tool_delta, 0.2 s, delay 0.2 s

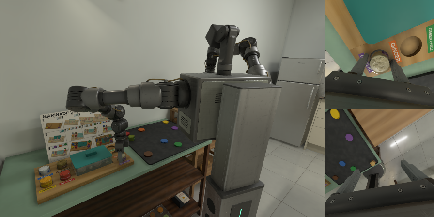R 377 223 1309, 0 100 0, 95 0 31, 110. L -235 584 856, 0 100 0, -6 0 100, 60. Base. Camera 1402, 1 30 95, 100 -3 0

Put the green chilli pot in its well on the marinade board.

R500500500 L500501478500500500500 B500500500
